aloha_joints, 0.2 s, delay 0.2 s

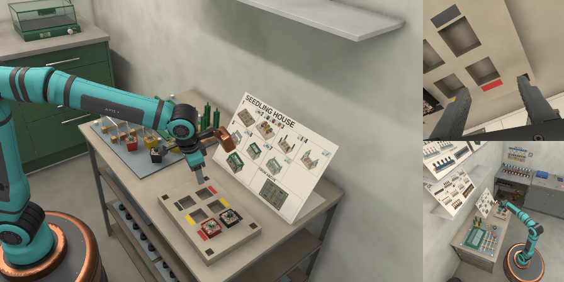R joints 48 3 101 5 64 -25, 522 -482 115, 19 -9 -98, 41 91 0, 59. Base. Camera -60 -1062 865, 60 54 -60, 69 -72 4
[0.836, 0.056, 1.770, 0.094, 1.117, -0.441, 0.54, 0.000, 0.000, 0.000]

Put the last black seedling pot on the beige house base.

[0.650, -0.030, 1.854, 0.002, 1.214, -0.033, 0.54, 0.000, 0.000, 0.000]
